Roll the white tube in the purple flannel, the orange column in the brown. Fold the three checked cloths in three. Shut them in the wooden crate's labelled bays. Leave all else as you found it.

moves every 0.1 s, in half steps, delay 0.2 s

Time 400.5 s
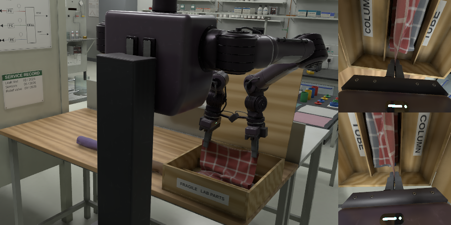C517 R591640582508600496551499586002e608529528 L546642609490599506449500414002e492531617

R489460483e503474492 L489462483
R491460483 L489460485e492474503
R491460483498502500500 L491460487e492472503
R491460485 L493460487500502500500e494474502
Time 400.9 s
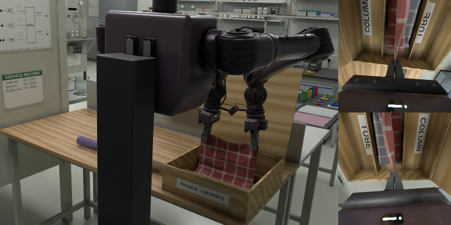C517 R589632579508600496552499585002e610524524 L544634606489599506448500415002e490526618

R491460485 L493460487
R491460485500502500500 L493460487500502500500
R495458490 L499458492
R498458496500502500500 L500460498500502500500e500468494
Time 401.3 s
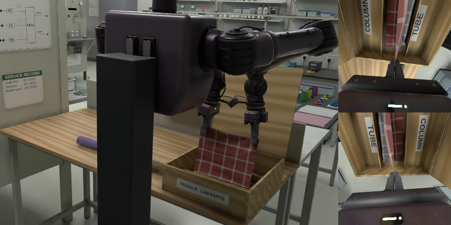C517 R588623575508600495553500585002e611519521 L542625603490599506447500415002e488520618

R504460502 L506460506e505458488
R508462507500504500500e494474500 L511462513500504500500e507464488
R509462509e490464503 L511462515
R507462511500502500500e490470503 L511462513500502500500
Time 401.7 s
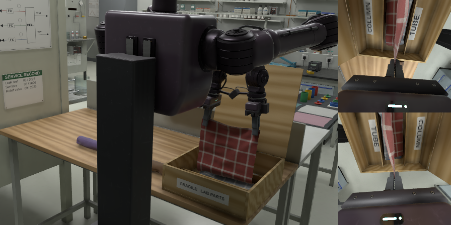C517 R588614574507600495554500584002e612515518 L543616603490599506446500416002e487513617

R506462506500504500500e494478500 L509462511500504500500
R506458504e492472499 L507458509e505470486
R504456502500502498500e488464499 L506458504e503460482
R502458498e488470499 L504460502502502498500e501468484
